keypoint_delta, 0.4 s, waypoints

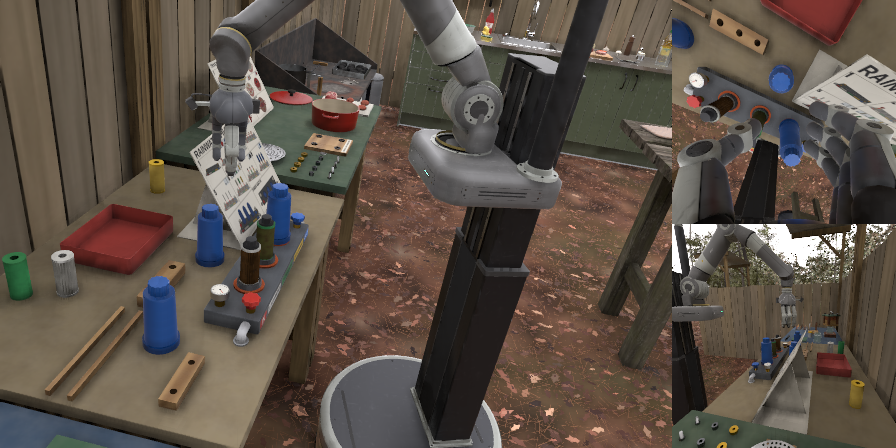R -198 525 1226, -1 100 0, -22 0 98, 61, tips 0 -43 175, 30 41 178, 0 42 179, -30 41 178. Base. Camera 813, 6 48 87, 99 -12 0

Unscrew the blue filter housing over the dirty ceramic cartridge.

R541513518434499510568500491t500500500i500500500m500500500r500500500 B500500500
